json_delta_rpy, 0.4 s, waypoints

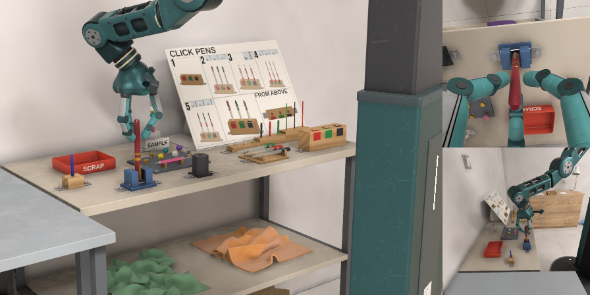R 508 -15 127, 1 0 -100, 83 56 0, 20, tips 0 -18 152, 16 9 152, -16 9 152. Base. Camera -514 1266 504, 51 -82 -24, -85 -53 0

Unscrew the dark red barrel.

{"arm": {"position": {"x": -0.1, "y": -0.8, "z": 0.7}, "rotation": {"roll": 0.0, "pitch": 0.1, "yaw": -52.1}, "thumb": {"thumb_x": 0.0, "thumb_y": 0.7, "thumb_z": 0.2}, "index": {"index_x": 0.0, "index_y": 0.4, "index_z": 0.0}, "middle": {"middle_x": 0.3, "middle_y": -0.3, "middle_z": 0.1}}, "base": {"forward": 0.1, "left": 0.0, "turn_left": 0.0}}
